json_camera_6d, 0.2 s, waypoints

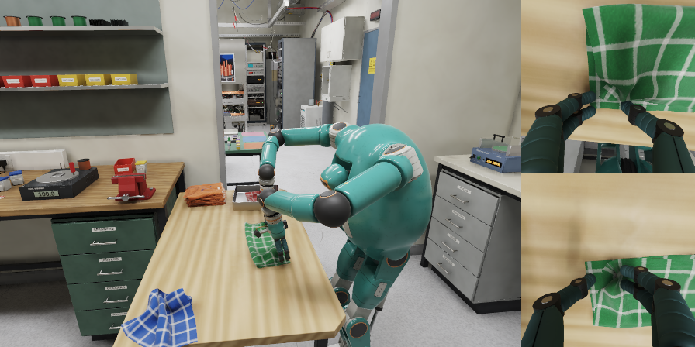R 31 217 1358, 2 95 32, 18 31 -93, 34, tips 0 -26 146, 12 25 147, -12 25 147. L 81 300 1105, 22 91 35, -18 -31 93, 34, tips 0 26 146, 12 -25 147, -12 -25 147. Base. Camera 668, -2 -95 -32
{"right": {"position": [0.031, 0.217, 1.358], "rotation": [0.983, -0.077, 0.169, 0.184, 0.308, -0.933], "gripper": 0.034, "thumb": [0.000, -0.026, 0.146], "index": [0.012, 0.025, 0.147], "middle": [-0.012, 0.025, 0.147]}, "left": {"position": [0.081, 0.300, 1.105], "rotation": [-0.959, 0.268, -0.097, -0.181, -0.311, 0.933], "gripper": 0.034, "thumb": [0.000, 0.026, 0.146], "index": [0.012, -0.025, 0.147], "middle": [-0.012, -0.025, 0.147]}, "base": [0.000, 0.000, 0.000]}

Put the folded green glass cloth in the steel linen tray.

{"right": {"position": [0.031, 0.198, 1.352], "rotation": [0.983, -0.077, 0.169, 0.185, 0.309, -0.933], "gripper": 0.034, "thumb": [0.000, -0.026, 0.146], "index": [0.012, 0.025, 0.147], "middle": [-0.012, 0.025, 0.147]}, "left": {"position": [0.075, 0.282, 1.099], "rotation": [-0.964, 0.243, -0.106, -0.181, -0.312, 0.933], "gripper": 0.034, "thumb": [0.000, 0.026, 0.146], "index": [0.012, -0.025, 0.147], "middle": [-0.012, -0.025, 0.146]}, "base": [0.000, 0.000, 0.000]}
